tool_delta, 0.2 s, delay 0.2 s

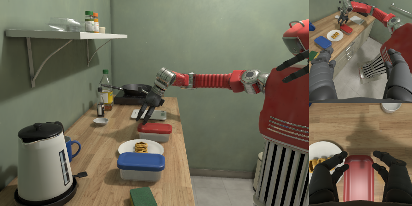R -48 387 1084, -46 89 2, 5 0 100, 61, tips 18 -39 147, 18 38 147, -18 39 148, -18 -39 147. L 420 73 664, -33 60 73, 86 -12 49, 126, tips 18 74 147, 18 -74 147, -18 -74 147, -18 74 147. Camera 494, 1 27 96, 100 -4 0

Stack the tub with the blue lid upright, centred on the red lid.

R502496495500500500505t500497500i500504500m500503499r500497500 L500499500
